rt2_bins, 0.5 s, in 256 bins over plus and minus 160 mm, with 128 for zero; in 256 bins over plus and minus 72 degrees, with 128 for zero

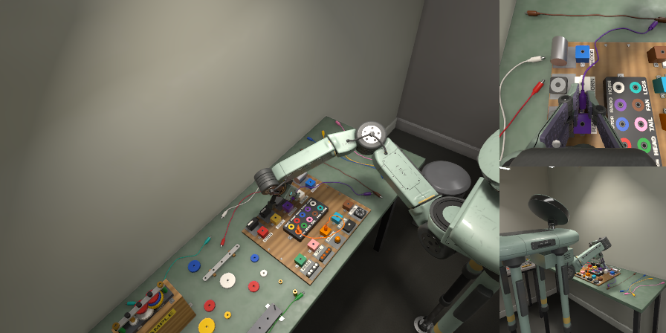R 737 73 68, -1 -54 -84, -100 1 0, 12. Base. Camera 208 680 1129, 53 -42 -73, -72 -68 -14

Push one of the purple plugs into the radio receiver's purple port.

0 129 136 128 131 128 128 235 128 128 128
